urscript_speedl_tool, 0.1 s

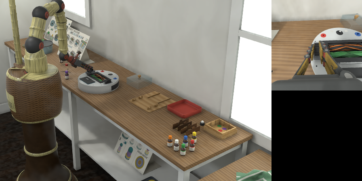R -392 1287 3222, 65 58 49, 60 0 -80, 17. Base. Camera 1400, 0 42 91, 100 0 0

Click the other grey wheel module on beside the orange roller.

speedl(in_tool([-0.031, 0.000, 0.024, 0.00, 0.00, 0.00]), a=5)
rq_move(254)
set_base([0.000, 0.000, 0.00])
